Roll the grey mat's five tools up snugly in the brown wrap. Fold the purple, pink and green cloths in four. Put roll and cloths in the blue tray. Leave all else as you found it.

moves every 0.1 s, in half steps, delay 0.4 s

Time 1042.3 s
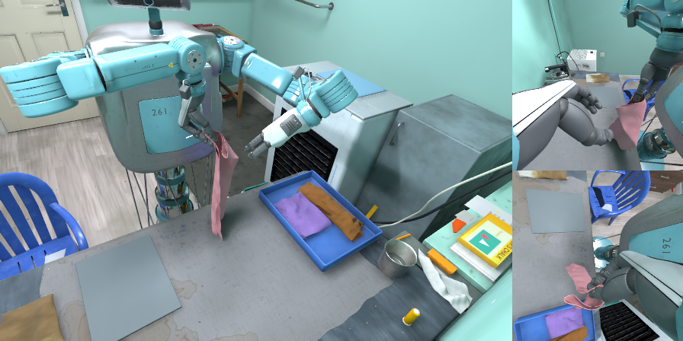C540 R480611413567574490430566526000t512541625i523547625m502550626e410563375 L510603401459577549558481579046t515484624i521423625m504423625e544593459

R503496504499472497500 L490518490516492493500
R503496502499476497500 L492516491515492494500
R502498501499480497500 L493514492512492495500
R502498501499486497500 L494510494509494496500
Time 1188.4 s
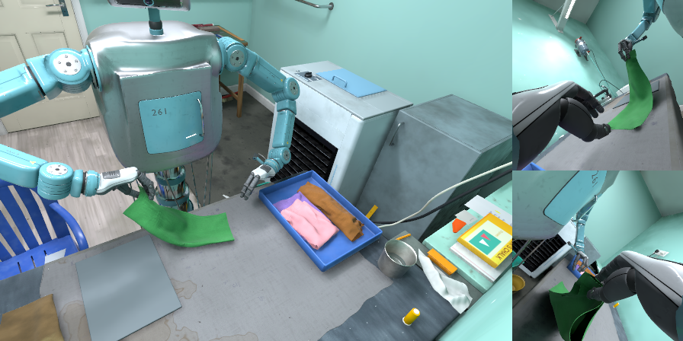C540 R437651400550586513573450546000t514537626i521551626m502552627e331599390 L508684438454568443522571567024t515473624i521434625m504433625e542626535

R527468501486480508500
R523474504490480506500
R517480503493482505500
R512486502494486503500
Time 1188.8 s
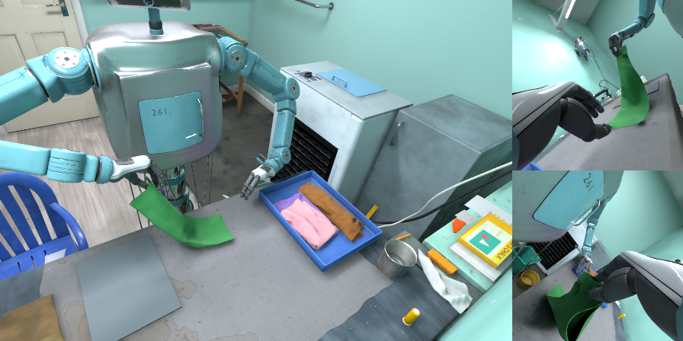C540 R444642399540591511569462561000t514537626i521551626m502552627e339598383 L508684438454568443522571567024t515473624i521434625m504433625e542626535

R508492502
hold
hold
hold
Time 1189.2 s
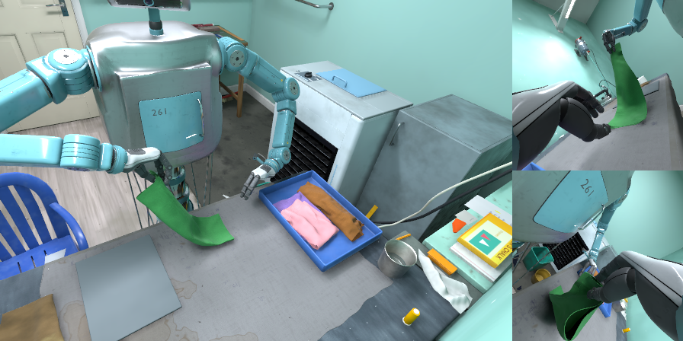C540 R448636399534594509562471573000t514537626i521551626m502552627e349597377 L508684438454568443522571567024t515473624i521434625m504433625e542626535

hold
Re501488498
Re500468496
Re501456494
Re506454494
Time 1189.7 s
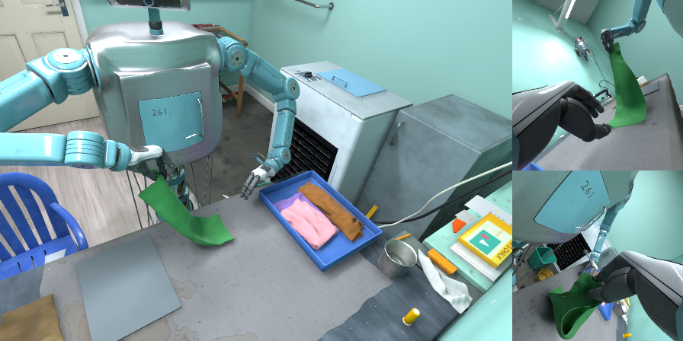C540 R449635400533594508559472576000t514537626i521551626m502552627e351597376 L508684438454568443522571567024t515473624i521434625m504433625e542626535

Re503452495
Re505450496
Re506452497
Re511450497
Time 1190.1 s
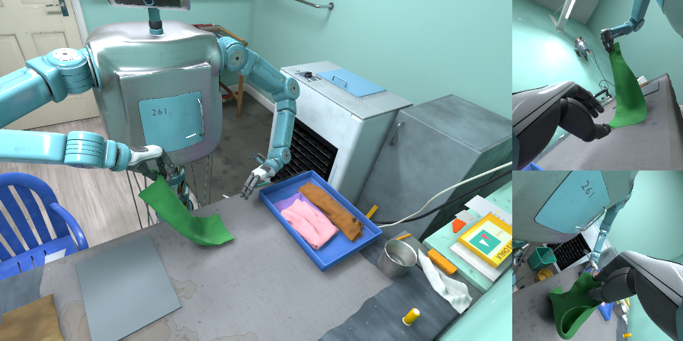C540 R449635400533594508559472576000t514537626i521551626m502552627e351591375 L508684438454568443522571567024t515473624i521434625m504433625e542626535

Re514452496
Re516452500 Le498500499
Re518452501
Re520452502
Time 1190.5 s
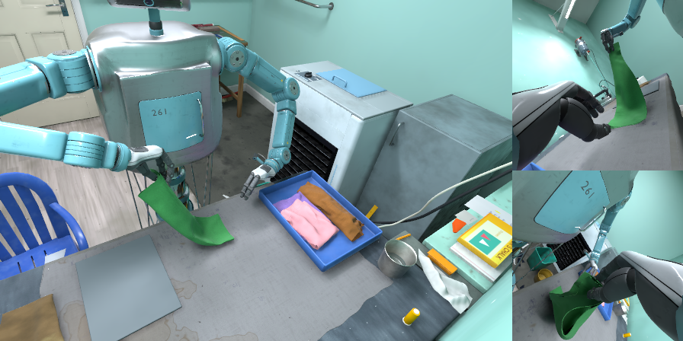C540 R449635400533594508560472575000t514537626i521551626m502552627e352581374 L508684438454568443522571567024t515473624i521434625m504433625e542626535

Re519452504
Re523456504
Re519466504
hold
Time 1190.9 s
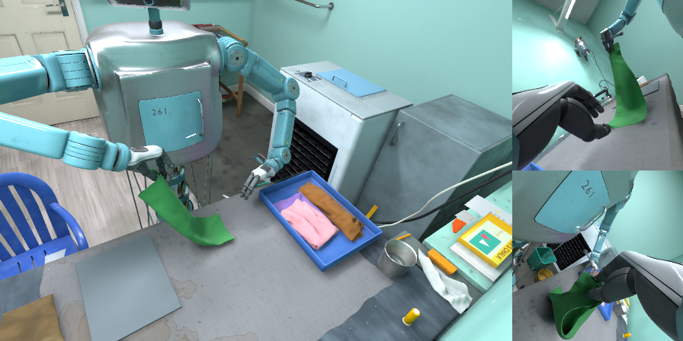C540 R449635400533594508559472575000t514537626i521551626m502552627e355571374 L508684438454568443522571567024t515473624i521434625m504433625e542626535

hold
hold
hold
R505492503498494503500 L507486495505502498500t500503500i500497500m500497500
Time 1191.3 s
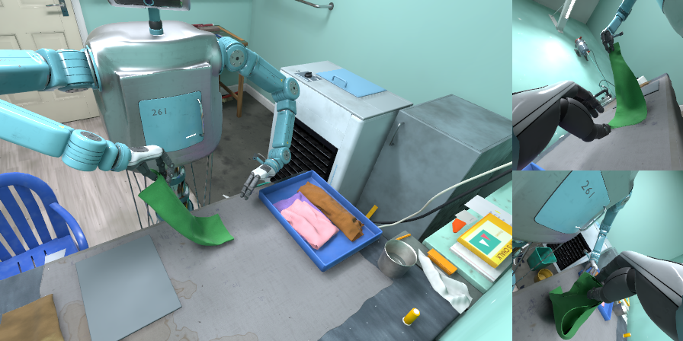C540 R449635400533594508560472575000t514537626i521551626m502552627e359562375 L508684438454568443522571567024t515473624i521434625m504433625e542626535

R511484504496490507500 L515472490508506498500
R519476506493484508500e534482496 L521456482513510498500t500502500
R523472508492480509500e535488495 L523448479514510499500
R525470509494480510500e544486495 L525442475517510498500
R525468509494478510500e551476499 L525442475517512498500
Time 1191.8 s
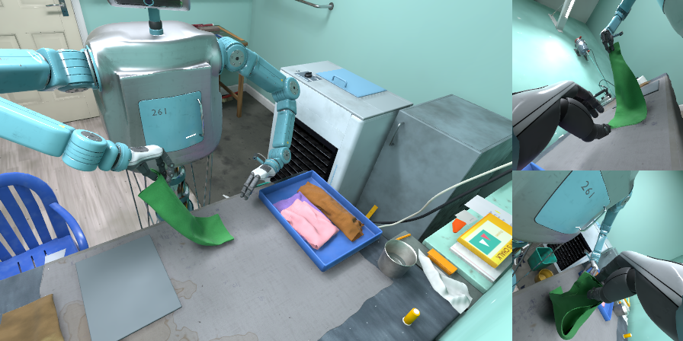C540 R449635400532594508559473576000t514537626i521551626m502552627e360561375 L508683437454569444523570568026t515474624i521433625m504433625e543625535

R525468509492478509500e554474503 L525440475517512498500
R525470509492478509500 L523442476517512498500
R525472509492478509500 L519442474517512498500
R525474509491478508500 L519442474517510498500
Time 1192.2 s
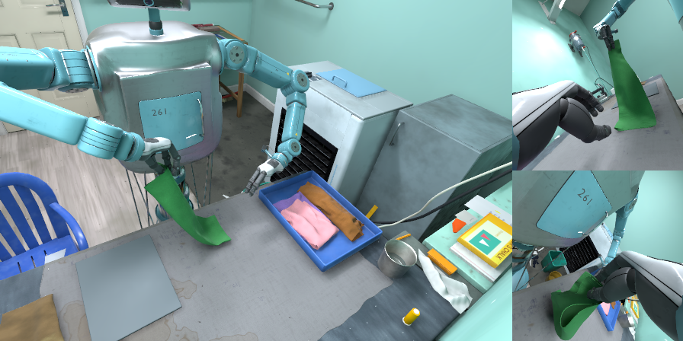C540 R454629401525597508550481585000t514537626i521551626m502552627e368557374 L513673433452575455529562573030t515476624i521431625m504430625e550615531

R523476508492476507500 L517444473517510498500
R522478510493476505500 L516446475517510498500
R520482509491476504500 L515448477517510498500
R520484509491476504500 L512450479514510499500
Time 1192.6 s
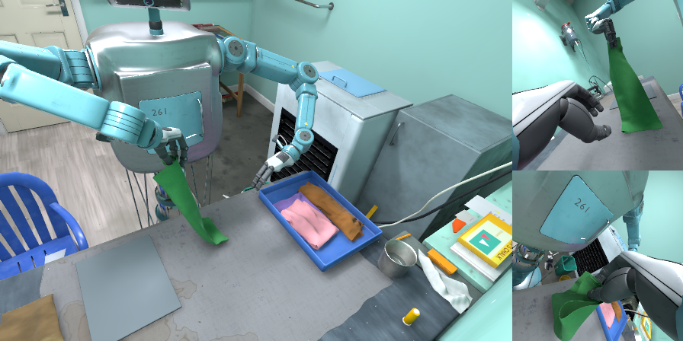C540 R459623403516598506536489593000t514537626i521551626m502552627e380552375 L517661429450581469536552577030t515476624i521431625m504430625e556606525

R520486509492476502500 L510450478514510499500
R518488508491476500500 L508450477514510499500
R517490507491476500500 L507452476513508498500
R517490507490476501500 L504454477513508498500
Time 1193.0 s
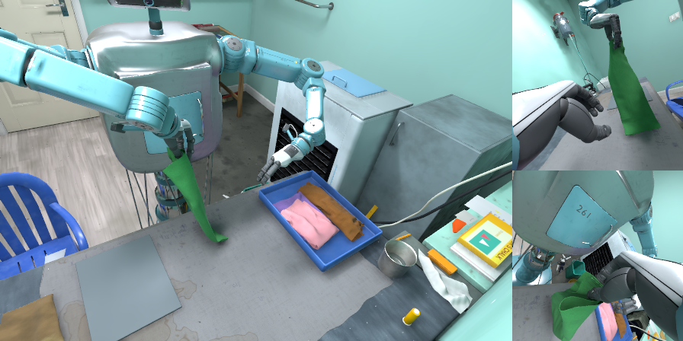C540 R463618405511599502520496598000t514537626i521551626m502552627e390548377 L521650424450585483543542580030t515476624i521431625m504430625e559600518

R518490508490476501500 L501454478513508498500
R518490508491476500500 L499454477513508498500
R517490507493476501500 L498456476513510498500
R517490507492476502500 L497458473512508500500
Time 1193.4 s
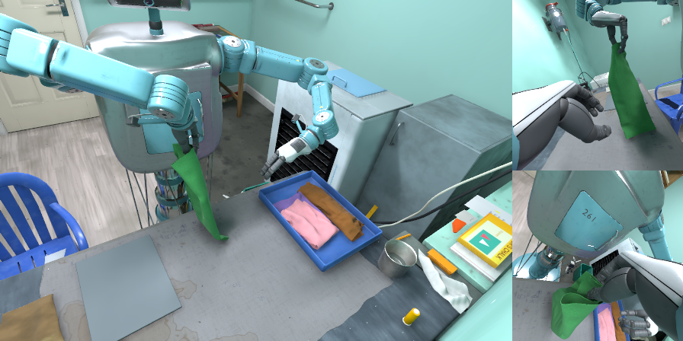C540 R467616406511599497502503600000t514537626i521551626m502552627e398547379 L523639420450586495549533581030t515476624i521431625m504430625e560597510

R517492507490476501500 L494460474512508500500
R516494509491476500500 L491460475512508500500
R515492506493476501500 L490460474511508497500
R513494505493476501500 L488460473511508497500
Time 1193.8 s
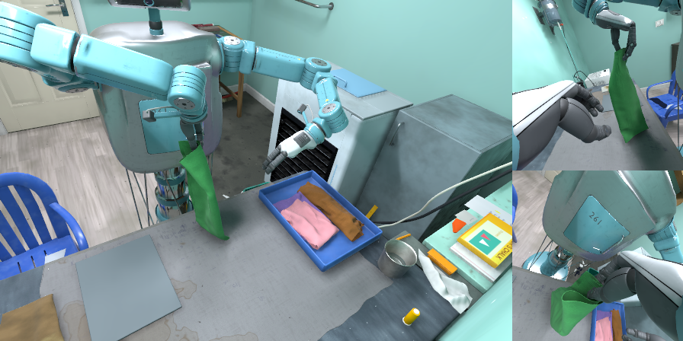C540 R471614408511599493484509598000t514537626i521551626m502552627e406545382 L523630415451587507555524580030t515476624i521431625m504430625e560593501

R515494506491474500500 L485462473510506499500
R514496508490474501500 L484464475510506499500
R514496508492476502500 L484466475510506499500
R512496507493476501500 L482468474510506499500
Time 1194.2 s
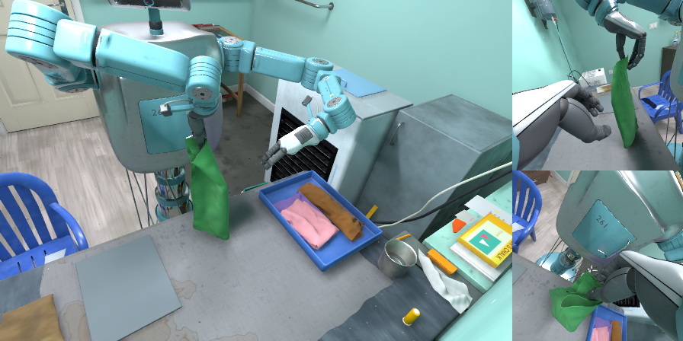C540 R474612409512599489469514594000t514537626i521551626m502552627e413545385 L522622411452586516559518579030t515476624i521431625m504430625e559589490

R511498504493476501500 L480470475508506498500
R509498505493478501500e520492521 L479470477507506499500
R509500505493482501500 L483476481504504500500
R507500504496486500500 L486484488504502500500
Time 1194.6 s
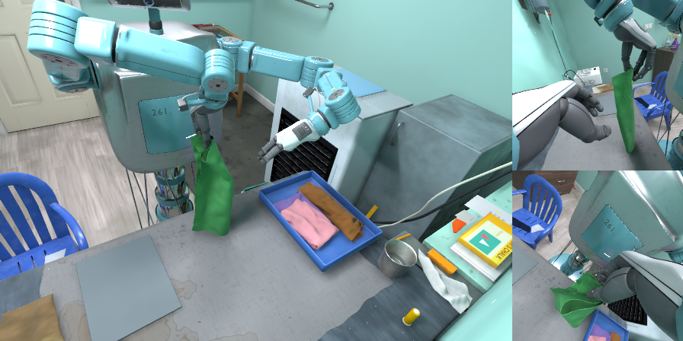C540 R477611410513598485450520584000t514537626i521551626m502552627e419545389 L518613405455585526563511577030t515476624i521431625m504430625e556584480

R503500502 L492492493
hold
hold
hold
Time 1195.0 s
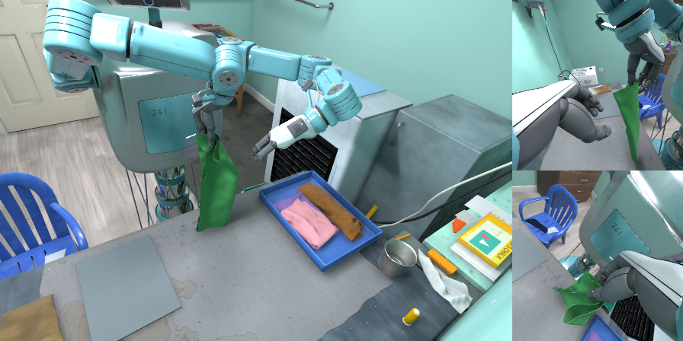C540 R479610411515597482438524574000t514537626i521551626m502552627e423544393 L514607400456584532567506574030t515476624i521431625m504430625e552580471

hold
hold
hold
hold
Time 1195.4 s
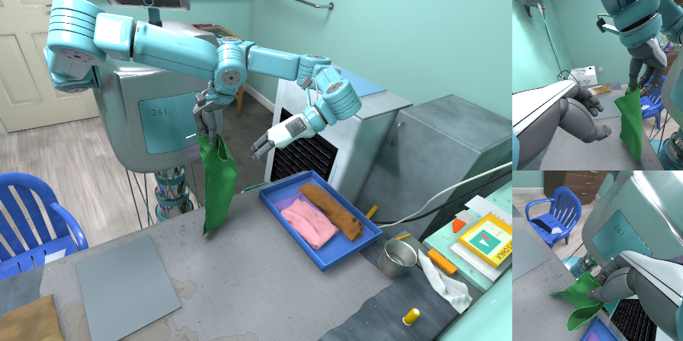C540 R480610411516597482435524572000t514537626i521551626m502552627e424544393 L513606400457584533567505574030t515476624i521431625m504430625e551580470

hold
hold
hold
hold
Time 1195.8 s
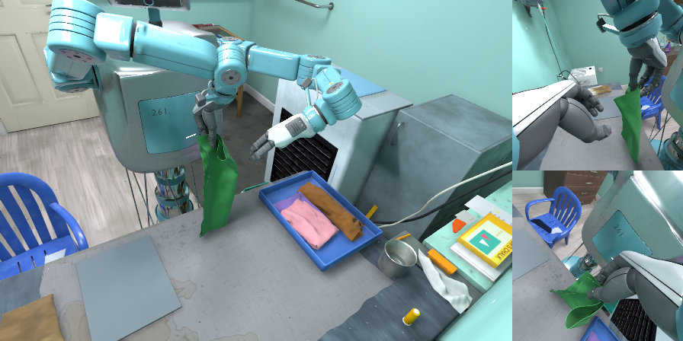C540 R480610411516597482435524572000t514537626i521551626m502552627e424544393 L513606400456584533567505574030t515476624i521431625m504430625e551580470

hold
hold
hold
hold
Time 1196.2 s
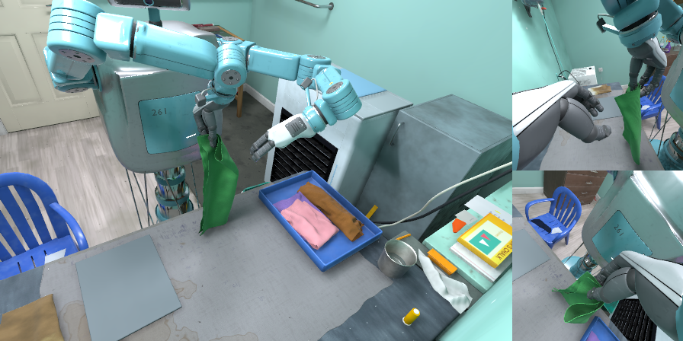C540 R480610411516597482435524572000t514537626i521551626m502552627e424544393 L513606400456584533567505574030t515476624i521431625m504430625e551580470

hold
hold
hold
hold
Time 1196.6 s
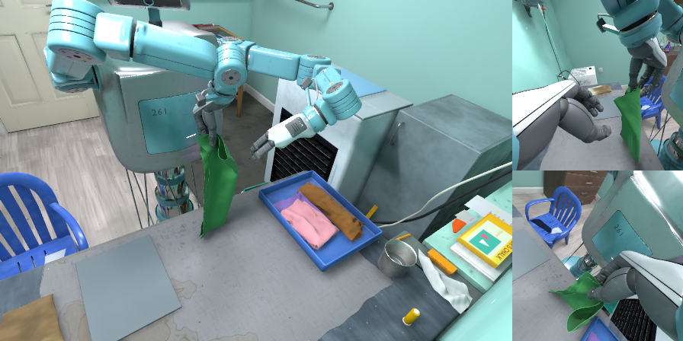C540 R480610411516597482435524572000t514537626i521551626m502552627e424544393 L513606400456584533567505574030t515476624i521431625m504430625e551580470

hold
hold
hold
hold
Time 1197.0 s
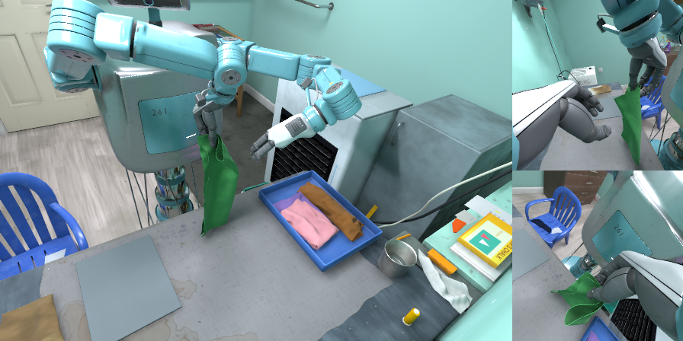C540 R480610411516597482435524572000t514537626i521551626m502552627e424544393 L513606400456584533567505574030t515476624i521431625m504430625e551580470

hold
hold
hold
hold
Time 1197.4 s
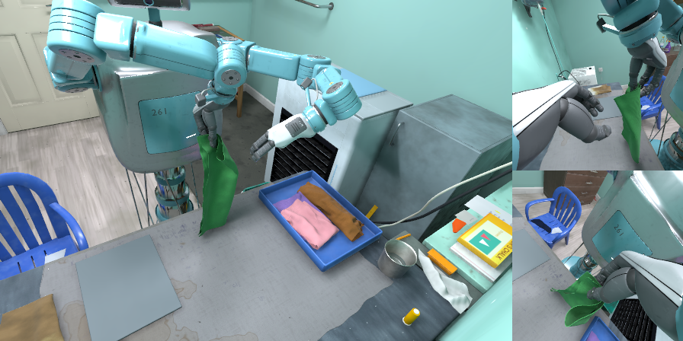C540 R480610411516597482435524572000t514537626i521551626m502552627e424544393 L513606400456584533567505574030t515476624i521431625m504430625e551580470

hold
hold
hold
hold
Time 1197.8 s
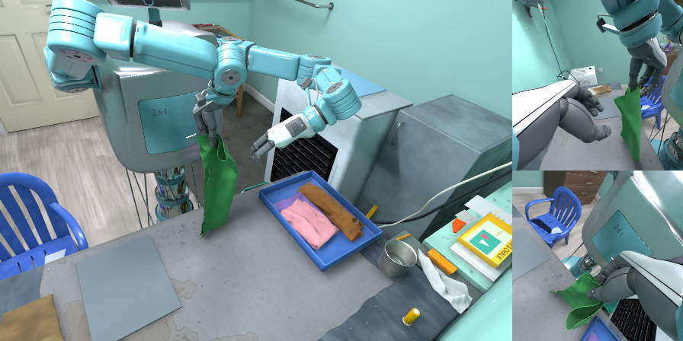C540 R480610411516597482435524572000t514537626i521551626m502552627e424544393 L513606400456584533567505574030t515476624i521431625m504430625e551580470

hold
hold
hold
hold
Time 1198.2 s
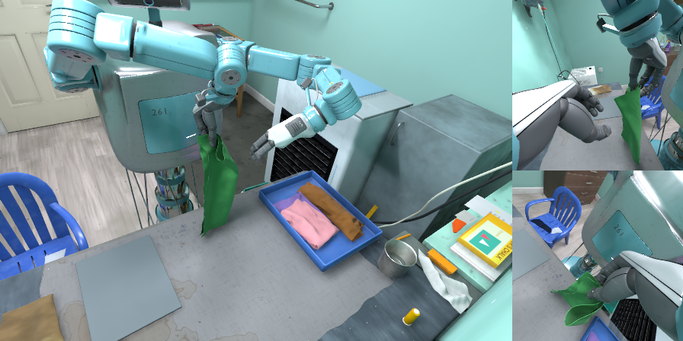C540 R480610411516597482435524572000t514537626i521551626m502552627e424544393 L513606400456584533567505574030t515476624i521431625m504430625e551580470

hold
hold
hold
hold
